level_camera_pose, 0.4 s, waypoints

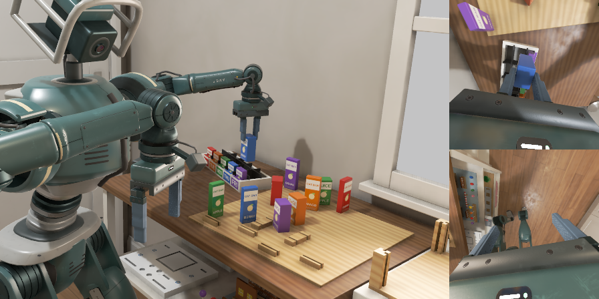R -101 404 866, 0 100 0, -39 0 -92, 110. L 103 465 1690, 0 100 -1, -92 0 -40, 33. Base. Camera 647, 1 29 96, 100 -4 0
R475601466500600500461500408110 L526616672500600499408500460033 B500500500

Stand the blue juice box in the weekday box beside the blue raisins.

L523623688500600500409500458031
